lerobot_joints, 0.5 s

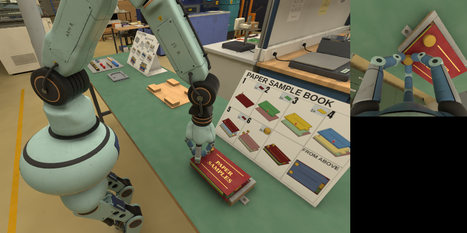R joints 41 29 116 8 31 22, 324 -289 67, 0 1 -100, 34 -94 -1, 16, tips 0 -17 146, 13 7 146, -15 9 146. Torso joints 307. Base. Camera 66 -624 527, 37 73 -58, 88 -47 -2
{"j1.pos": 41.2, "j2.pos": 29.2, "j3.pos": 116.1, "j4.pos": 8.4, "j5.pos": 31.0, "j6.pos": 21.9, "grip.pos": 12, "thumb_x.pos": 0.0, "thumb_y.pos": -16.8, "thumb_z.pos": 145.6, "index_x.pos": 12.6, "index_y.pos": 7.3, "index_z.pos": 146.0, "middle_x.pos": -14.9, "middle_y.pos": 8.6, "middle_z.pos": 146.1, "t1.pos": 306.5, "forward.pos": 0.0, "left.pos": 0.0, "turn_left.pos": 0.0}

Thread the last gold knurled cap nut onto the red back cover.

{"j1.pos": 41.2, "j2.pos": 28.9, "j3.pos": 116.8, "j4.pos": 9.1, "j5.pos": 30.3, "j6.pos": 89.8, "grip.pos": 1, "thumb_x.pos": 0.0, "thumb_y.pos": -8.1, "thumb_z.pos": 141.6, "index_x.pos": 0.4, "index_y.pos": 1.4, "index_z.pos": 139.8, "middle_x.pos": -4.1, "middle_y.pos": -1.6, "middle_z.pos": 139.9, "t1.pos": 306.5, "forward.pos": -0.1, "left.pos": 0.0, "turn_left.pos": 0.0}
